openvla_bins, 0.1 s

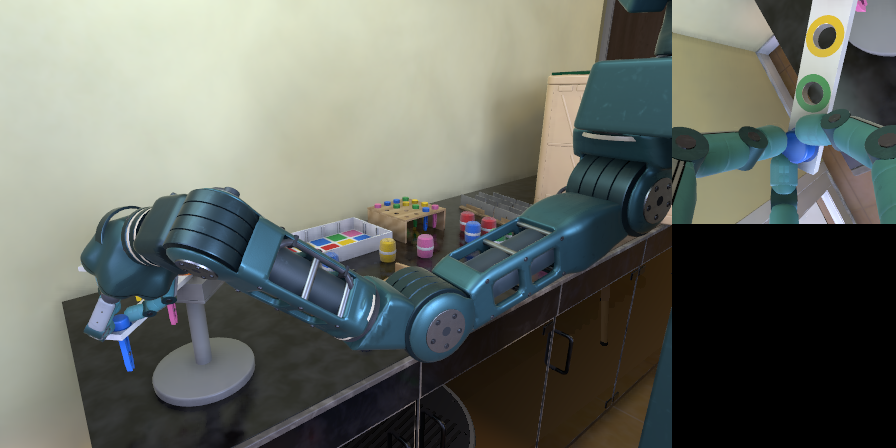R -268 108 526, -49 64 59, 67 71 -22, 12, tips 0 -7 146, 15 9 150, -16 9 150. Base. Camera 475, -4 -95 -32

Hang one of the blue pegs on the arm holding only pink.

128 128 128 128 128 128 22 128 122 130 135 133 132 121 133 132 128 128 128
